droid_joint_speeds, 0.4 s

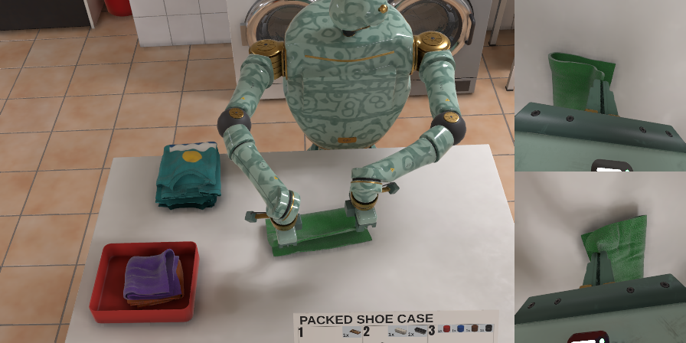R joints 107 20 -104 54 -112 116 74, 613 -198 54, -26 -3 -96, -95 -17 26, 3. L joints 100 6 -87 63 130 -113 15, 572 7 53, -13 -4 -99, 98 17 -14, 3. Torso joints 208. Base. Camera 1751 -129 1455, -70 -8 -71, -3 100 -8

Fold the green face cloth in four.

[-0.11, -0.20, -0.04, -0.36, 0.02, 0.01, -0.16, 1.00, -0.09, 0.00, 0.01, -0.12, -0.07, 0.03, -0.13, 1.00, 0.000, 0.000, 0.000, 0.000]
